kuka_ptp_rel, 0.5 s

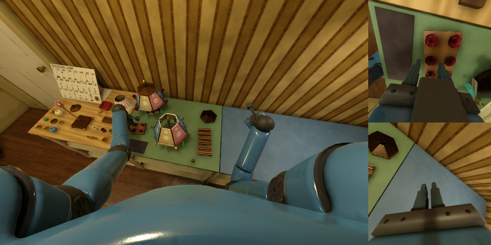R joints 28 0 128 0 -85 123, 489 -431 275, 60 -32 -74, 29 -77 57, 13. L joints 16 31 57 0 -88 59, 590 365 70, -1 0 -100, 97 -25 -1, 46. Torso joints 732. Base. Camera 99 -4 885, 54 -3 -84, -6 -100 0

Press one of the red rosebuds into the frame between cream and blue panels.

R: PTP_REL {A1 0.04, A2 -0.04, A3 0.07, A4 0.04, A5 -0.01, A6 -0.03}
L: PTP_REL {A1 -0.17, A2 0.85, A3 -5.63, A4 0.20, A5 5.20, A6 -0.27}
